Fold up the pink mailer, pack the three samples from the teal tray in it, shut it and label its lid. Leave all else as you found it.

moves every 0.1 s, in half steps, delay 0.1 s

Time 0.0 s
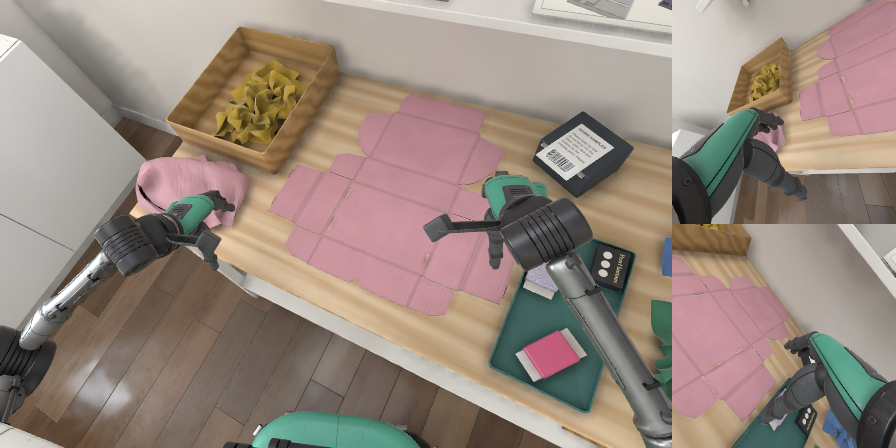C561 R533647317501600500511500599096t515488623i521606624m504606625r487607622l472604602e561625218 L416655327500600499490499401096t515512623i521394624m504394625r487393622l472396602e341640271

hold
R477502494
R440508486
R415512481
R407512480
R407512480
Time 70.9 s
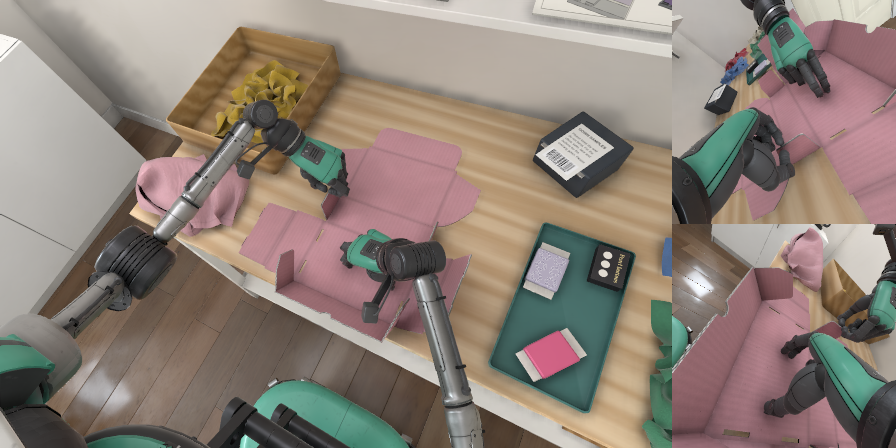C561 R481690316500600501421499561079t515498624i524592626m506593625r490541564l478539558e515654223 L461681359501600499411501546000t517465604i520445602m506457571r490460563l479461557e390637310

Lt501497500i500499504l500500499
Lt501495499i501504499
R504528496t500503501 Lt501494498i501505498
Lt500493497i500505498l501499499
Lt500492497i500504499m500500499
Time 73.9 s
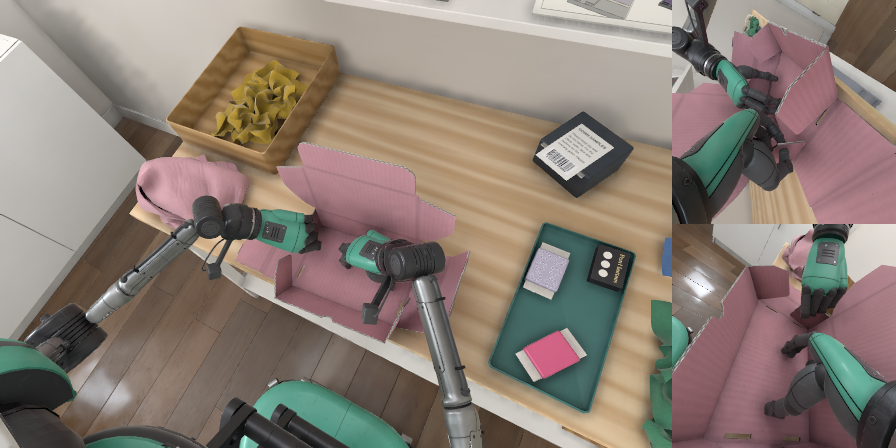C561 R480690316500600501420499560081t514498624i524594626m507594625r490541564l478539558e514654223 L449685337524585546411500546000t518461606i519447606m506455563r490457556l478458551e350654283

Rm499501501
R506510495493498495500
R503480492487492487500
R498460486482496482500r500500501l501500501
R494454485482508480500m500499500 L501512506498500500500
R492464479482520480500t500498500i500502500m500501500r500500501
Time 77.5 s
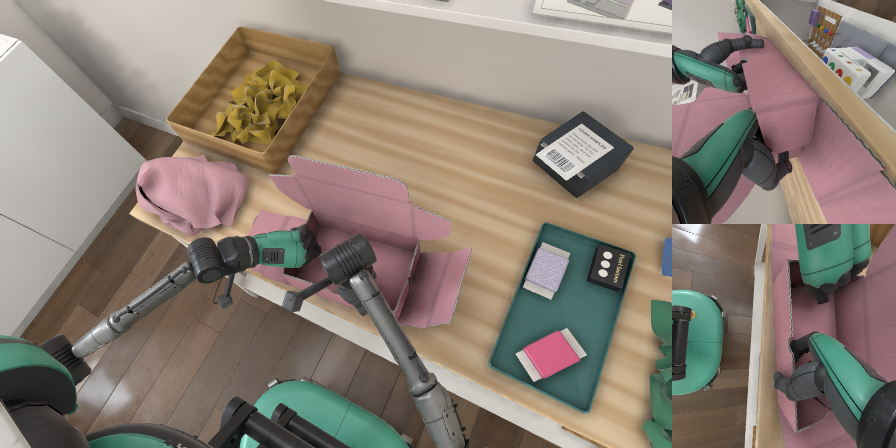C561 R478687299527586457455551573009t520542619i522573625m506559620r490540560l479540555e513651231 L448686336525560576406496535000t516461607i519447607m506455562r490457556l478458551e343658267

R500502504t496496502i501492499m500498502r500501497l500500498
Rt495494503i502495500m500502503l500501498
Rt495494502i502497500m500504502r500501498l500501498
Rt496496501i501498500m500504502
R500502500496492500500t498500500i501499500m500501500l501500500 L498508500504496500500
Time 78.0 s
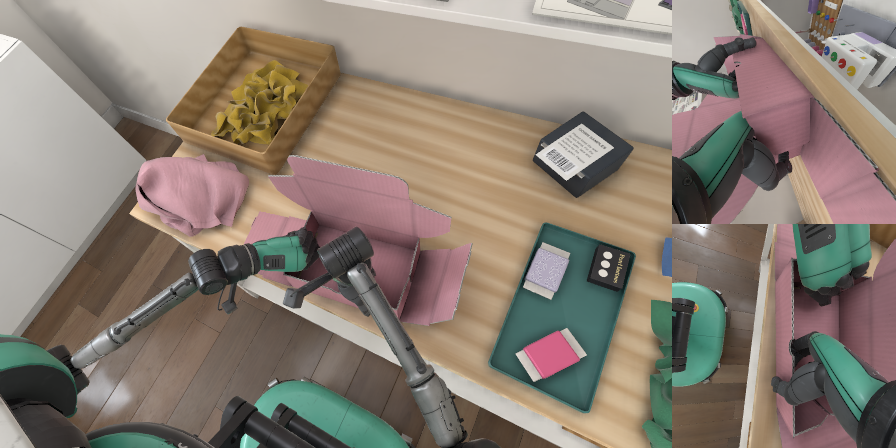C561 R478687299530585456454553571019t519532623i522572625m506560624r490541557l478541552e513651232 L449686336525556579406495534000t516461607i519447607m506455562r490457556l478458551e343658265

R500500502494482499500t501503499i499500500m500497499r500500501l500499501 L496508500512492497500
R500500504492476497500t501503499i500501500m500498499 L494508501518490496500
R501500506492474497500t499502499i500502500m500500499 L494508501520488496500
R500500504494480499500t498499499i501502500m500502499 L494512501516490496500
Rt498498500i501503500m500504500
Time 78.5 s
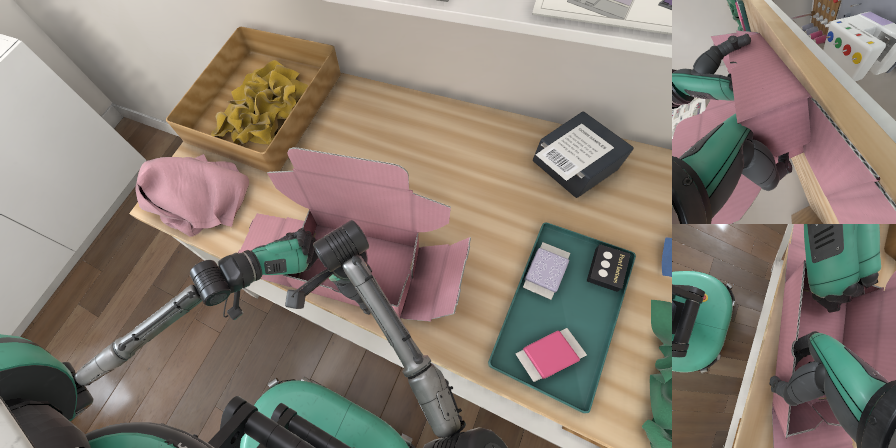C561 R478686300539583459443556560019t522532622i520574625m506559622r490541558l478540553e512649235 L448685337521548585404495526000t516461607i519447607m506455562r490457556l478458551e346661257

Rt495487501i502510500m500515502r500500502l501500502 Lt505478484i504518487
Rt493477501i503518500m500521502
Rt491473501i504522500m500520502r500499506l501499505
Rt492478500i505524500 L496514500
Rt497491500i505525499m500506501r500499505l500500504
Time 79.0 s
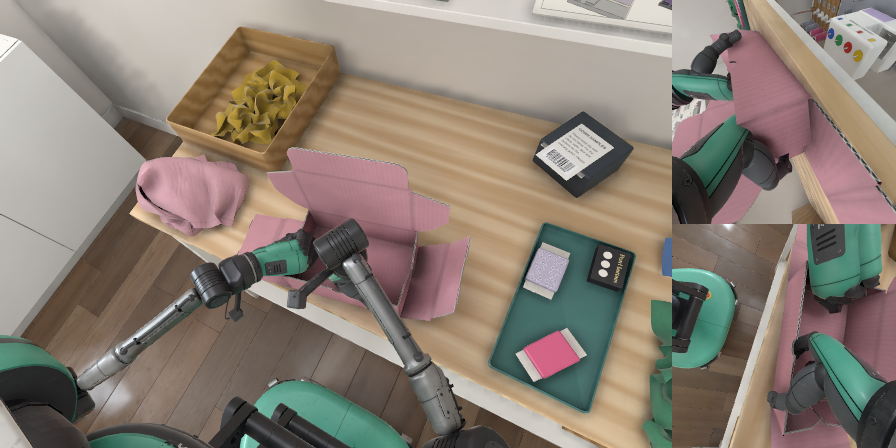C561 R479685300540582459443557559059t513505624i522578625m506580625r490540563l479539557e513648236 L448685336520548585404495526000t516461607i519447607m506455562r490457556l478458551e346661256

Rt501503501i506526498m501505501l500500502
R496504498500504502500t503505501i506530496m501507501
R496498496505510506500i506532495m501508500
R497480494507512507500i506533494m500507500
R498452496i505529493m500501500
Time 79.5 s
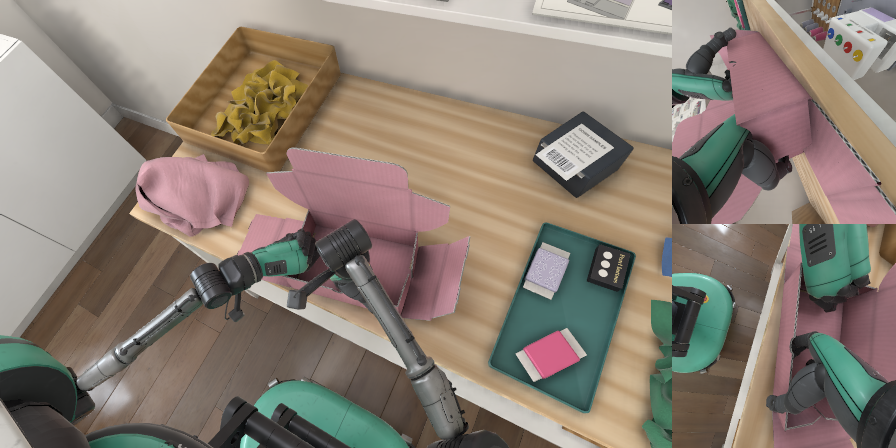C561 R478683300535585460444553564073t515507625i526600624m507589625r490540566l479539559e514649234 L448685336520548585403495526000t516461607i519447607m506455562r490457556l478458551e346661256

R504434498502502504500t500501500i502516495m499498500e523474512
R508430501507496507500i496486504e539462508 L496514500
R518442498512492515500i495480506m500498500e545470489
R524452497517488522500i496475505
R528458497521486526500t500502500i498494502m500498500
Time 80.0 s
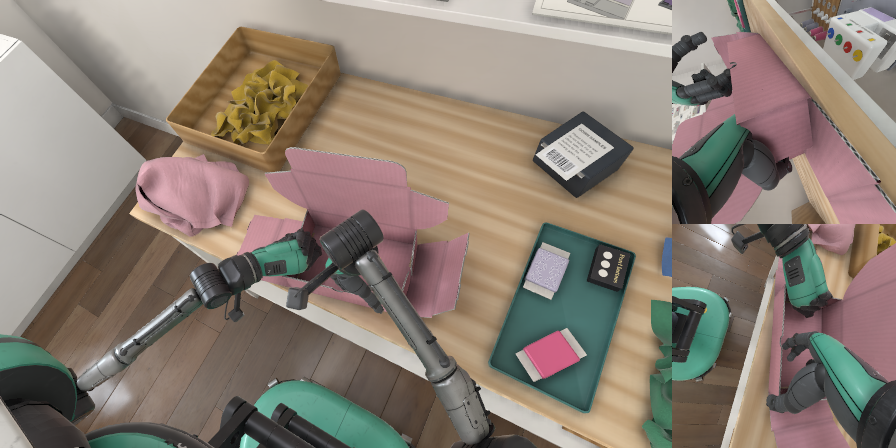C561 R481668299527591469437541566068t515508625i524595625m506587625r490540566l479539559e522643232 L448685336520548585403495525000t516461607i519447607m506455562r490457556l478458551e346662256

R528462497523484528500t501513499i499494501m500493499r500500498l500500499
R528464497521484528500t500500499i500497500m500499500r500500501l500500501
R528464499521486528500t500497500m500501500r500500501
R528464499521486526500l500500501
R530466497521484526500i500497499
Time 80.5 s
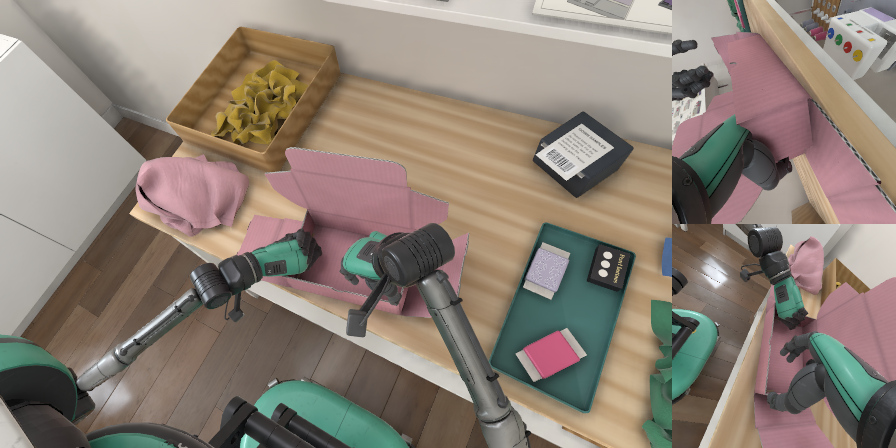C561 R488658299507599491422511561063t515508624i524588626m506585625r490540566l479539560e528644221 L448685336520548585403495525000t516461607i519447607m506455562r490457556l478458551e346661256

R530468497521484528500i500497500
R532472497521484528500
R546478495521488526500
R566484493519496524500t500506500i500497500m500497500r500500499l500500499
R587492490517500524500t500502500i500499500m500498500
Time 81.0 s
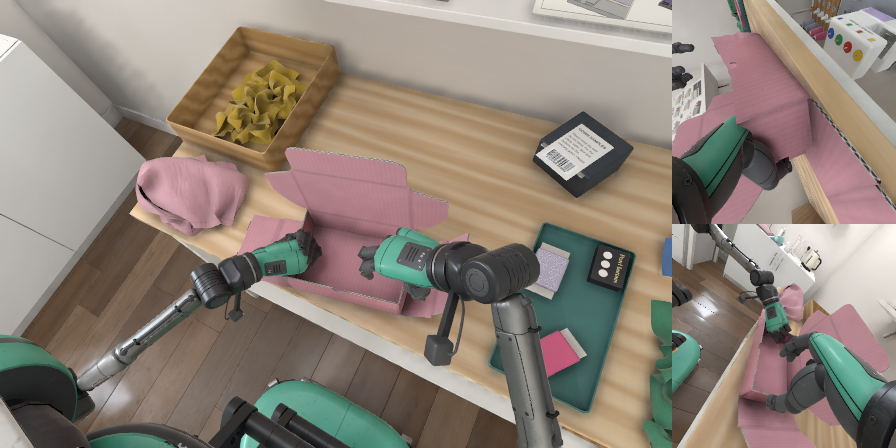C561 R498651298483598511416480551062t515508625i524585626m506585625r490540566l478539560e530645210 L448685336520548585403495525000t516461607i519447607m506455562r490457556l478458551e346661256

R603500487515504525500t500506500i500498500m500497500
R609506486513504525500t501514499i499493500m500492499r500501498l501501498
R611510486513504523500t500501500i500499500m500499500r500500501l501500500
R603518487512504521500t500508499i500495499m500495499r500500499
R587528490512504519500t500495500i501500500m500501501r500500501
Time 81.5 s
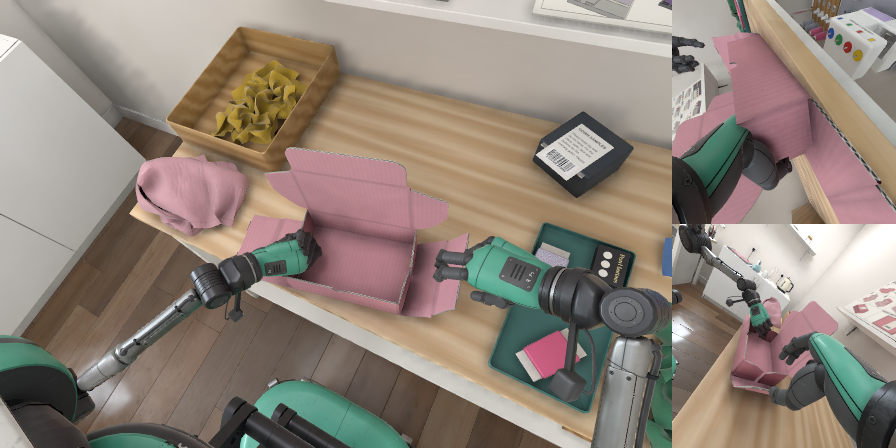C561 R525652295464590524425456550048t515517624i523581625m506580625r490540565l479539559e531645203 L448685336520548585403495525000t516461607i519447607m506455562r490457556l478458551e346661256

R562544495507504513500t500498500i500498500m500499500l500500501
R536560500
R517574504t500502500m500499500
R507580505t500508500i500497500m500497500r500500499l500500499
R502564504t500502500i500499500m500499500r499500500l500501500
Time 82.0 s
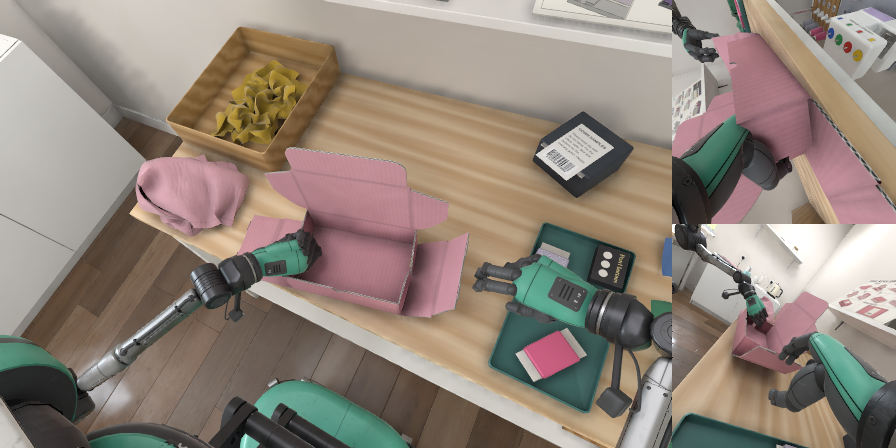C561 R534668295458587528429450549045t515518624i523578625m506578625r490540566l479539559e529648204 L448685336520548585403495525000t516461607i519447607m506455562r490457556l478458551e346661256

R502532502t500499500i500499500m500499500r500500501l500500501
R500508502r500500501l500500501
hold
hold
hold
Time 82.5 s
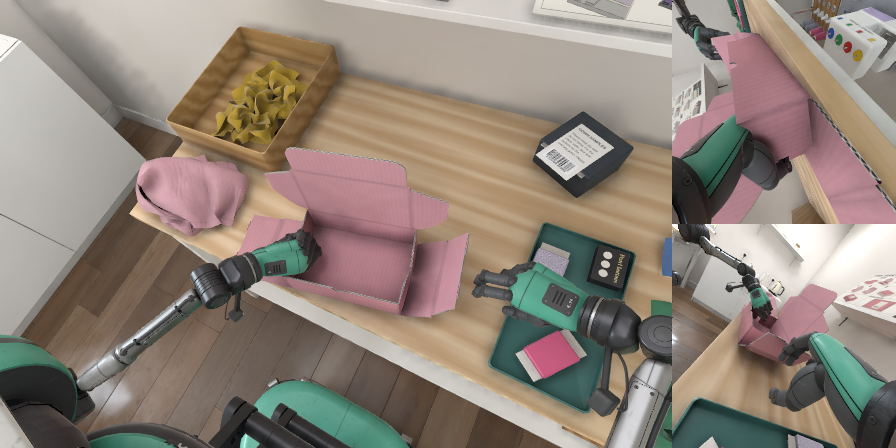C561 R534672295459587528428450549045t515517624i524577625m506577625r490540566l479539560e528648204 L448685336520548585403495525000t516461607i519447607m506455562r490457556l478458551e346661256

hold
R500500504
hold
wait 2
R475496515500494500500
R451492529500488500500t500499500m500501500
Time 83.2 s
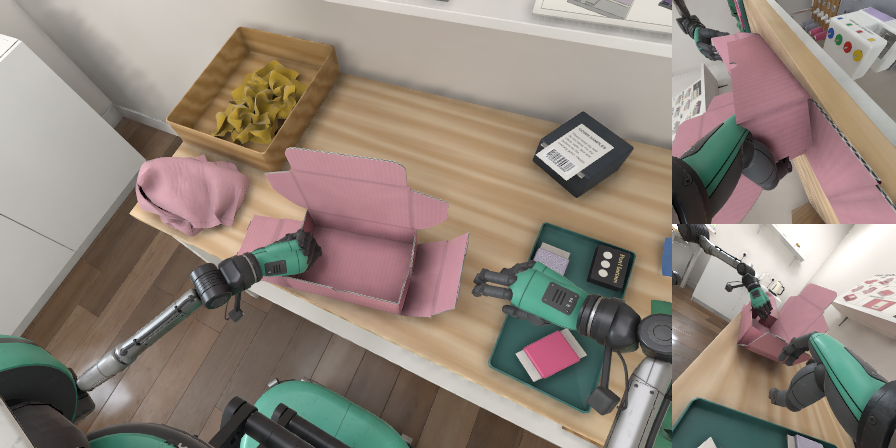C561 R534672295459587528428450549045t515517624i524577625m506577625r490540566l479539560e528648205 L448685336520548585403495525000t516461607i519447607m506455562r490457556l478458551e346661256

R439488535500484500500
R441486531500486500500i500501500
R443486526500488500500
R444486524500488500500t500499500m500501500
R448490522500486500500
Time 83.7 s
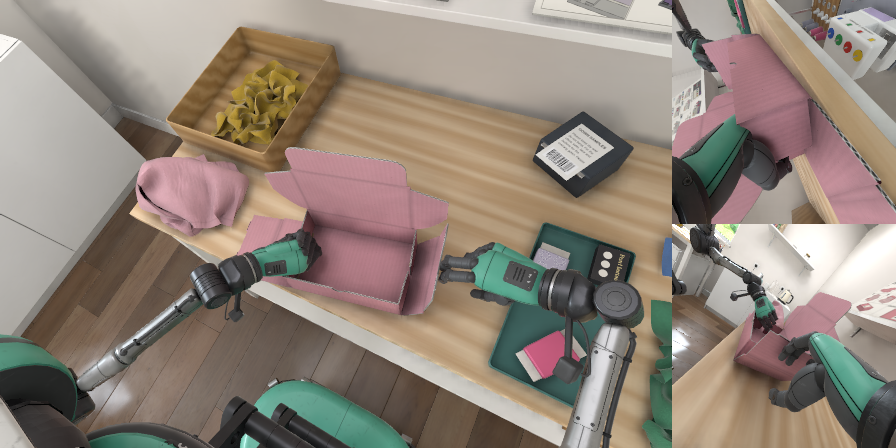C561 R519669303456587522423450540047t515516624i524578625m506578625r490540566l479539560e525650213 L448685336520548586403495525000t516461607i519447607m506455562r490457556l478458551e346661256

R450494522500484502500t500498500i500501500m500502500
R452498523502480502500t500499500
R454502523502480502500t500498500i500502500m500503501
R460508518500488502500m500503501
R463514514500494502500t500497500i500503500
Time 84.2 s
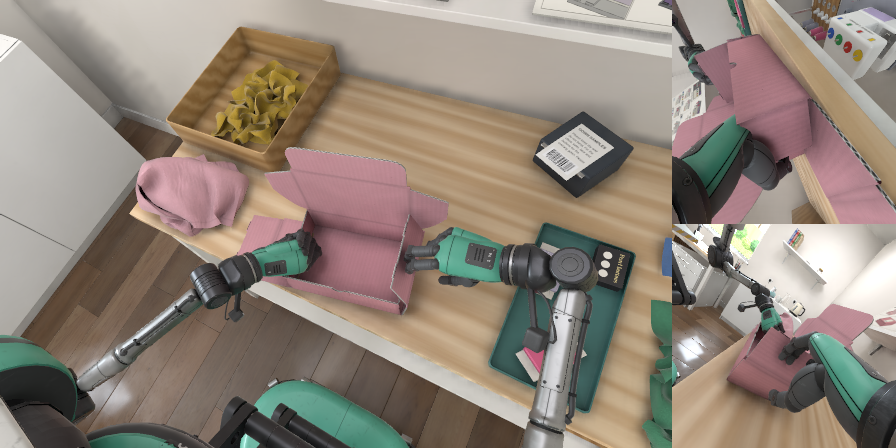C561 R506668308452586516418449527050t515514624i524579625m506580626r490540566l479539560e522649221 L448685336520548586403495525000t516461607i519447607m506455562r490457556l478458551e346661256

R467518512t500498500i500503500m500501500
R469522511
R473524509i500503500
R477526509498500496500t500501500i500501500m500501500
R481526506497500488500i500499500
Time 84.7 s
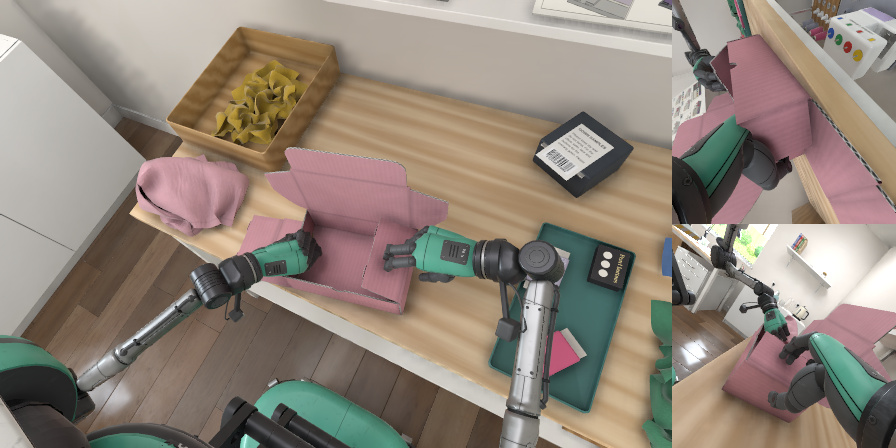C561 R498673310451586515418448526054t515512624i524582625m506579625r490540566l479539560e519652223 L448685336520548586403495525000t516461607i519447607m506455562r490457556l478458551e346661256

R485524506494500479500t500502500i500497500m500499500
R488522503491500471500t500504500i500499500l500500499
R492518505488502465500t501508500i500497500m500496500r500500498l500500498
R494516503491502469500r500500497l500500498 Lt504479485i504518485
R498514502493500475500l500500498
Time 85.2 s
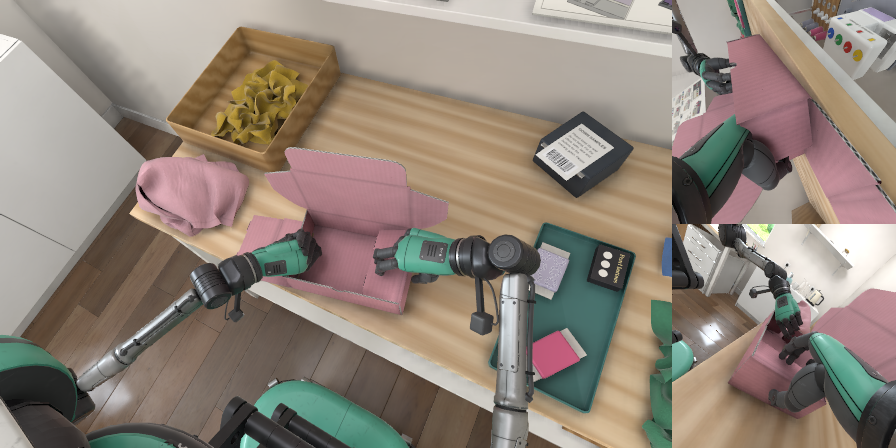C561 R496679311471595509409470529046t515518624i524580625m506579625r490540565l479539559e520650223 L448685336520548586403495525000t516461607i519447607m506455562r490457556l478458551e346661256

R502512502494500481500
R504512502494500483500r500500499
R504512500494500483500
R502512500494500483500l501501499
R504510500495500487500
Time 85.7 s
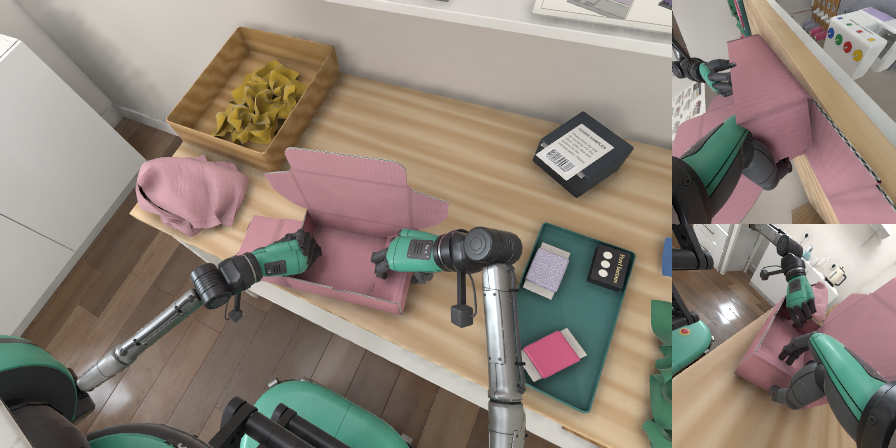C561 R497682311488599504405487530042t516521624i524578625m506578625r490540563l478539557e521649224 L448685336520548586403495525000t516461607i519447607m506455562r490457556l478458551e346662256

R504508500495500489500t500505499i500495500m500494500
R506506499497500488500
R504506500496500486500m500494499
R506504499497500488500t500503499i500496499m500494499
R506500499497500492500t500503499i500496499
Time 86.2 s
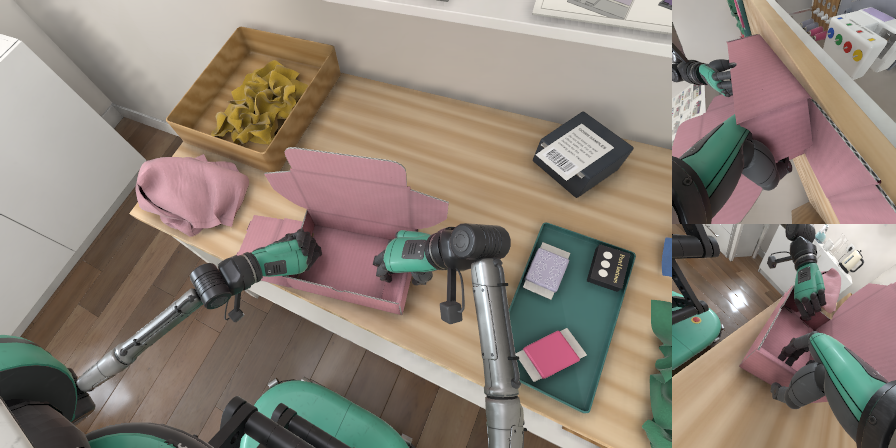C561 R498683310499600501405499530034t516525623i524575625m506574625r490540563l479540556e522648225 L448685336520548586403495525000t516461607i519447607m506455562r490457556l478458551e346662256

R506500499497500494500t500502500
R506498499498500496500
R506498499498500496500t500501500m500495499
R506496499i500497500
R508494499503500506500t500501500
